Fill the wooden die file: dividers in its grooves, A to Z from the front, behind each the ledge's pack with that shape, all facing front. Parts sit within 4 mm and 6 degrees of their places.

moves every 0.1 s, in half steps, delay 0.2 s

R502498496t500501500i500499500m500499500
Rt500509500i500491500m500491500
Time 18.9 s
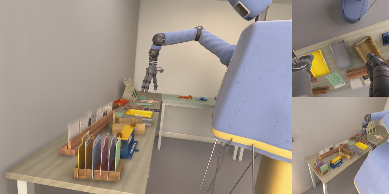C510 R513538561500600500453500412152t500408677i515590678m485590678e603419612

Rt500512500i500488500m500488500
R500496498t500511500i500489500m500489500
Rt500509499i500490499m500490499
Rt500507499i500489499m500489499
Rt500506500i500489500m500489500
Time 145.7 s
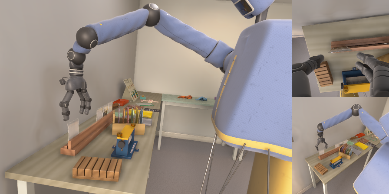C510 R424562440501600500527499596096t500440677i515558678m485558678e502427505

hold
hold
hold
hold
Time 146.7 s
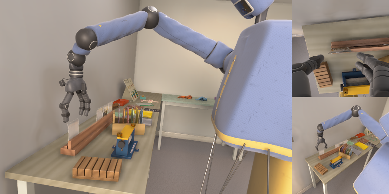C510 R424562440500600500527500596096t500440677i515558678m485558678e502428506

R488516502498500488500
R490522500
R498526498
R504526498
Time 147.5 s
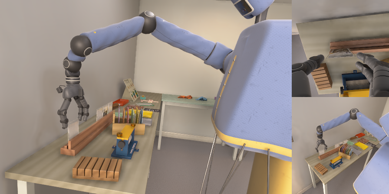C510 R422571441505600499527499596096t500440677i515558678m485558678e498437506

hold
hold
hold
hold
Rt500507500i500496500m500506500
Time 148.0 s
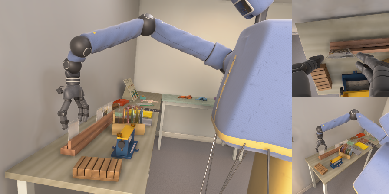C510 R422571441505600499527499596096t500440677i515558678m485558678e498438506

hold
Rt500507500
Rm500506499
Rm500506499
hold
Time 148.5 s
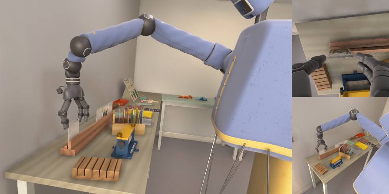C510 R422571441505600499527499596091t500447677i515555678m485566678e498438506

Rt500503500
Rt500504499i500499499m500502500
Rt500505499
Rt500504500
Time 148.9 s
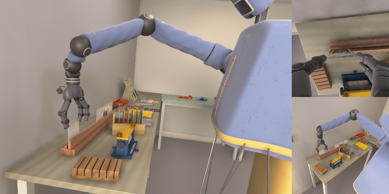C510 R422571441505600499527499596092t500448677i515555678m485569677e498438506

Ri500497500m500501500
Rt500502501
Rt500501501i500497501
R502494498t500499500i500498501m500501500
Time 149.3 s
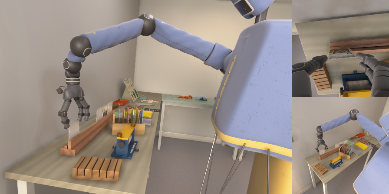C510 R422571441505600499527499596091t500450677i515556677m485570678e498438506

R502490498t500499499
R502482498t500497499i500497500
R502470498t500498499i500496500m500501500
R502452498500502500500
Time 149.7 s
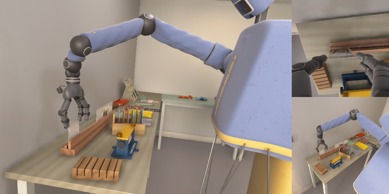C510 R422569441505600499527499596093t500448676i515556678m485571678e498437506

R502436500500508500500t500502500i500497500
R502424500500520500500t500504500m500501500
R502416502500532500500t500505500i500499499
R506412504500546500500t500505500i500500499
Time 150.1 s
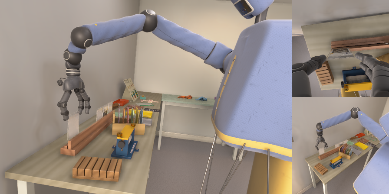C510 R422557441505600499534500594093t500447676i515554678m485572678e501430508

R512416510500556500500t500505500m500501500
R518426520502564500500i500499500
R525438530502568500500i500498501
R535454543502570500500
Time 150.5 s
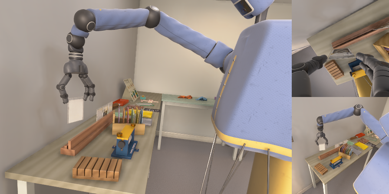C510 R424540444503600497568500573092t500450676i515556677m485572678e505424516

R543466555500570500500e526484576
R551480565500570500500e534478579
R557486571502570498500e532492585
R562494577502572498500e536492587
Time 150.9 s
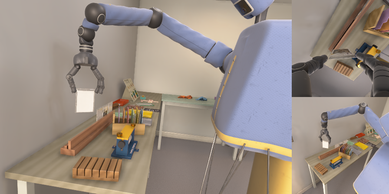C510 R433532455500600497596501530092t500451676i515557678m485572678e511420533

R562498577502570498500e542486581
R564498579502572498500e544494585
R564498577502572498500e540510587
R562498579502572498500e546498579
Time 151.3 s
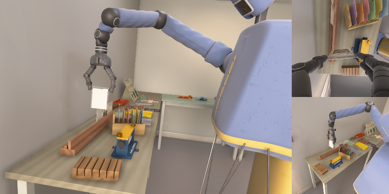C510 R447532475499600498595500470092t500451676i515557678m485572678e520417552

R562500577502570498500e553486569
R562498577502570498500e553494569
R562498579502572498500e552510577
R560498577500570498500e555500569
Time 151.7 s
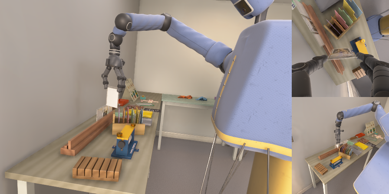C510 R459532490498600499571500430092t500451676i515557678m485572678e532416569

R560500577500566496500e561486559
R559502573502560496500e559496557
R555508567502552498500e551516559
R543512555502540498500e541522553
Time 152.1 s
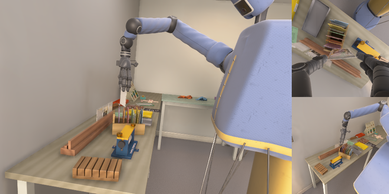C510 R473533509499600500524500403092t500451676i515557678m485572678e545415584

R533512541500528498500e529518539
R523512526500516498500
R514506514
R508502504502502500500
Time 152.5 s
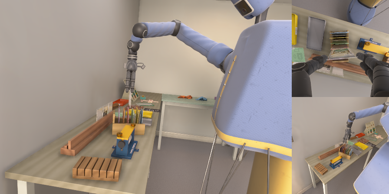C510 R479535518500600499506499400092t500451676i515557678m485572678e553418593

hold
hold
hold
hold
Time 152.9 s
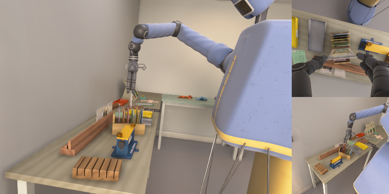C510 R480536519500600500506500400092t500451676i515557678m485572678e553419593

hold
R500496496
hold
hold
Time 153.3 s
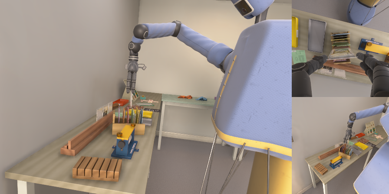C510 R480536519500600500506500400092t500451676i515557678m485572678e553419593

hold
R502502498
R502512496
R502528496
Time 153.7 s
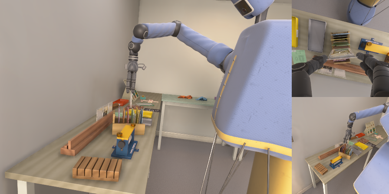C510 R480536518500600500506500400092t500451676i515557678m485572678e553419593

R502546496500498500500
R500566498500498502500e482540510
R500582498e476546508
R502584498e474550509
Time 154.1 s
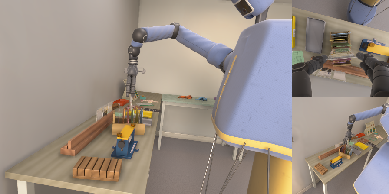C510 R480546518500600500507500400092t500451676i515557678m485572678e550424594

R502576496e476548506
R502554496
R502532498
R502512498
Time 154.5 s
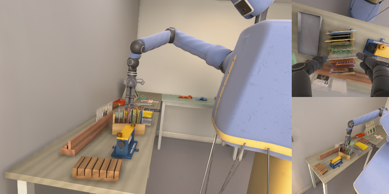C510 R480563518500600500506500400092t500451676i515557678m485572678e544433594

hold
R502498496
hold
hold
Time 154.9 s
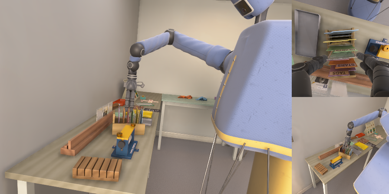C510 R480565518499600500506500400092t500451676i515557678m485572678e544435595

hold
R502500498
R502504498
R504512498
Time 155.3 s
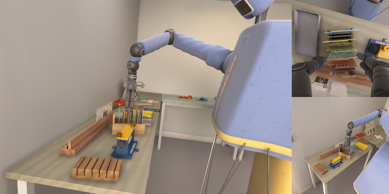C510 R480565518499600500506500400092t500451676i515557678m485572678e544435595

R504518498
R504526498
R502530498500502500500
R502528498e492518502
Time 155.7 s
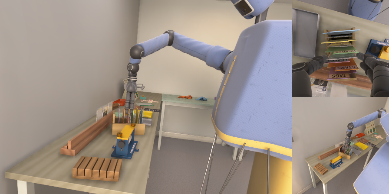C510 R480569518499600500506500400092t500451676i515557678m485572678e542438595

R502522498
R502512496
R502508498
R502504498
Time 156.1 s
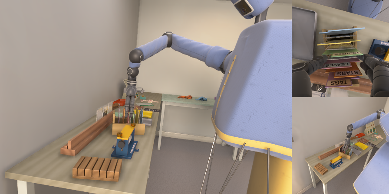C510 R480575518499600500506500400092t500451676i515557678m485572678e541440595

hold
hold
hold
hold
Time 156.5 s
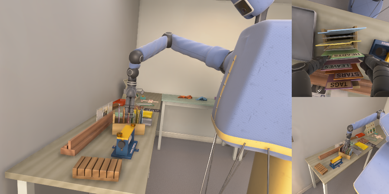C510 R480576518499600500506500400092t500451676i515557678m485572678e541441595

hold
hold
R502500498t500497500i500499500
R502502498
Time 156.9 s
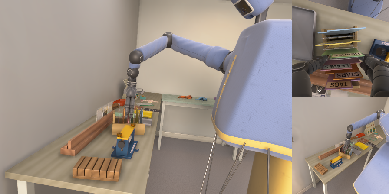C510 R480576518499600500506500400092t500451676i515557678m485572678e541441595

hold
R500500498
Rt500501500
R502498496
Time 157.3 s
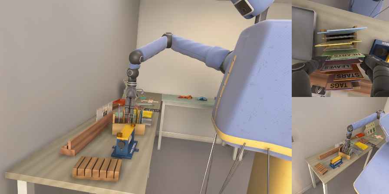C510 R480576518499600500506500400094t500448676i515557678m485572678e540441595

hold
hold
Rt500501500
Rt500498500
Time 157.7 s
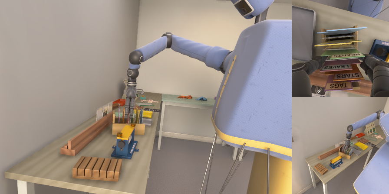C510 R480576518499600500506500400094t500448676i515557678m485572678e540441595

hold
hold
Rt500498500i500499500
Rt500498500
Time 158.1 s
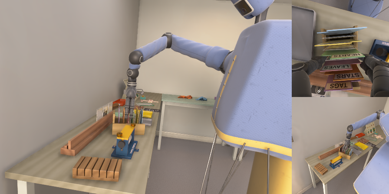C510 R480576518499600500506500400095t500447676i515556678m485572678e540441595

Rt500498500
Rt500498500
Rt500498500
Rt500498500
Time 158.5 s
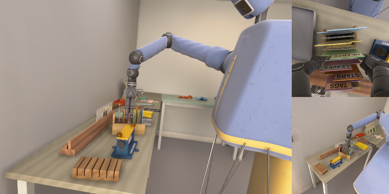C510 R480576518499600500506500400097t500445676i515556678m485572678e540441595

Rt500498500
Rt500498500
Rt500498500
Rt500498500
Rt500498500
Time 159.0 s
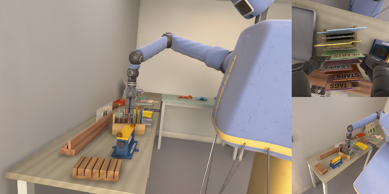C510 R480576518499600500506500400100t500442676i515556678m485572678e540441595

Rt500498500
Rt500498500
R502498494t500498500
R504494492t500498500
R504474492t500498500
R502454496t500498500
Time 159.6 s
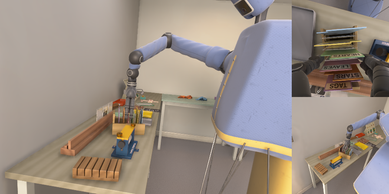C510 R481576518499600500506500400103t500439676i515556678m485572678e540441595

R500446496e516470500
R502448496
R502466496t500499500
R500484498
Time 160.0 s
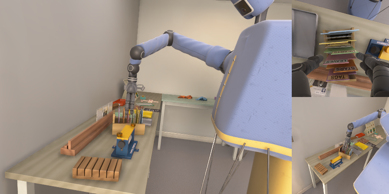C510 R481566517499600500506500400104t500437676i515556678m485572678e543435595

Rt500499500
Rt500499500
hold
Rt500499500
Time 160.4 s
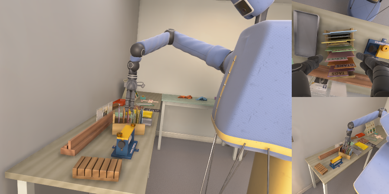C510 R480565517499600500506500400105t500436676i515556678m485572678e544434595

R502494496t500504500i500496500m500495500
R504482496500504500500t500511500i500488500m500487500
R504470496500512500500t500511500m500487500
R506472494498530500500t500508500i500488500m500487500
R510484490496550500500t500504500i500488500m500487500e510506512
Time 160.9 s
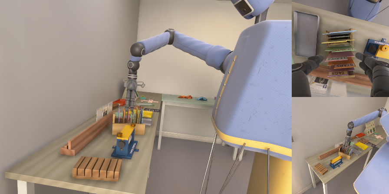C510 R481562517499600500502500400088t500444676i515547678m485562678e545433595

R514494488496562500500t500503500i500488500m500487500e508512514
R514496488496566500500t500506500i500488500m500487500e508516514
R512496486496568502500t500511500i500487499m500488500e508520516
R514498486496570502500t500512500i500487499m500488500e506520514
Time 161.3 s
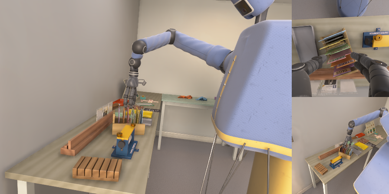C510 R483560515498600497460497408069t500449676i515534678m485548678e547434597

R514498486496570502500t500512500i500488500m500488500e506516514
R514498488496570502500t500512500i500488500m500488500e506516512
R514498488498568504500t500512500i500495500m500488500e504514510
R514498486498566504500t500512500i500495500m500489500e502512508
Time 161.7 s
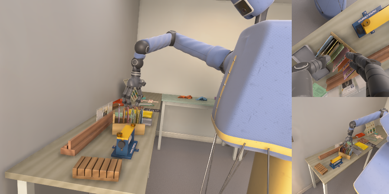C510 R485560513495600497424494436044t500462677i515521678m485536678e548437599

R510496488498552502500t500512500i500497500m500489500
R508498490498536502500t500512500i500497500m500488500
R504498494500520502500t500502500i500499500m500499500
R504498496500508500500t500503499i500496499m500498499
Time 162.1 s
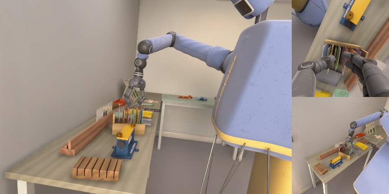C510 R487560511492600498404492474019t500477677i515515678m485522678e547439600

Rt500503500i500499500m500497500
R502498498500500500500
Rt500504500
Rt500501500i500499500m500499500
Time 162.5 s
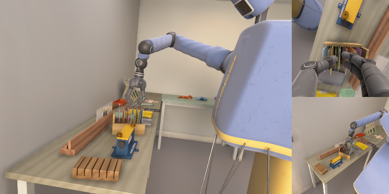C510 R488560511492600498402491480011t500482676i515513678m485518678e547439600

Rt500505498i500496499m500496499
Rt500501500i500499500m500499500
Rt500505498i500497499m500496499
Rt500499501i500503501m500499501
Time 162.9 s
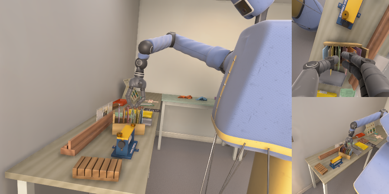C510 R488560511492600498402491480002t500487675i515510677m485513677e547439600

hold
hold
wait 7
R502508496
R504520494
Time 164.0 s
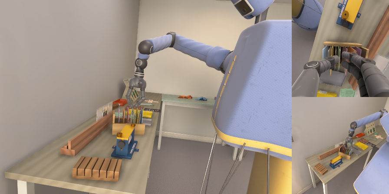C510 R488560511492600498402491480005t500486676i515513678m485513679e547439600

R502524496
R502520498
R502518498e498508502
R502516496e496510500
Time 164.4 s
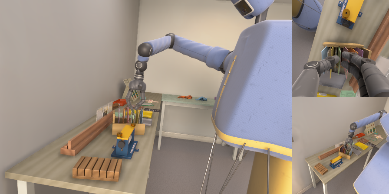C510 R488565511492600498402491480005t500486676i515513678m485513679e545442600

R502508496
R502502498
hold
hold
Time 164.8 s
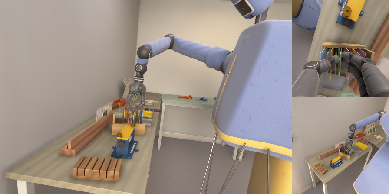C510 R488567510492600498402491480005t500486676i515513678m485513678e545443599

Rt500504501i500495500m500495500
Rt500504501m500494500
Rt500505500i500494500
Rt500503499i500498499m500497499
Rt500507496i500495497m500495497
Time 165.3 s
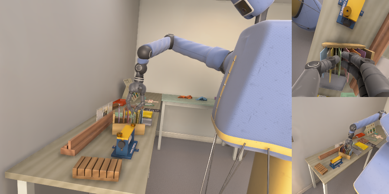C510 R488567510492600498402491480000t500488678i515510679m485510679e545443599

Rt500511494i500492496m500492495
R502494498t500511494i500492496m500491496
R502474498t500512495i500491497m500490496
R502452498t500511495
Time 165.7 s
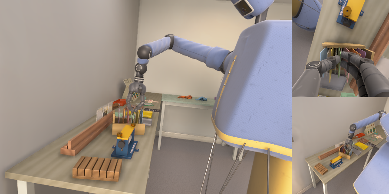C510 R488567510492600498402491480000t500489676i515509678m485509678e545443599

R502442496
R500446496m500491496e516470500
R496466496
R494488496
